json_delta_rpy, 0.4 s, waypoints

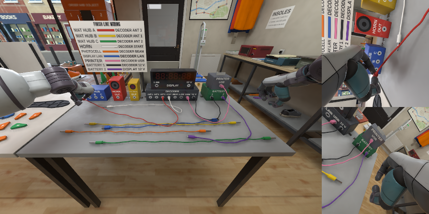R 699 -500 144, 10 -25 -96, 99 0 10, 5, tips 24 40 134, 26 76 135, 9 54 93. L 835 476 88, 28 62 -73, -93 36 -5, 0, tips 24 -44 133, 27 -72 135, 9 -56 79. Base. Head 0 33. Camera 266 0 400, 84 0 -55, 0 -100 0

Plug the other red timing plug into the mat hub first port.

{"right": {"position": {"x": 0.2, "y": 0.2, "z": -0.1}, "rotation": {"roll": -0.1, "pitch": 0.0, "yaw": 0.0}, "thumb": {"thumb_x": 0.1, "thumb_y": -0.3, "thumb_z": 0.1}, "index": {"index_x": -0.1, "index_y": 0.0, "index_z": 0.0}, "middle": {"middle_x": 0.2, "middle_y": 0.1, "middle_z": 0.6}}, "left": {"position": {"x": 3.6, "y": 2.6, "z": 16.9}, "rotation": {"roll": -0.2, "pitch": 0.9, "yaw": -17.4}, "thumb": {"thumb_x": 1.0, "thumb_y": -14.1, "thumb_z": -6.0}, "index": {"index_x": 2.3, "index_y": 13.0, "index_z": -7.0}, "middle": {"middle_x": 0.0, "middle_y": -0.1, "middle_z": 0.4}}, "base": {"forward": 0.0, "left": -0.1, "turn_left": 0.0}}
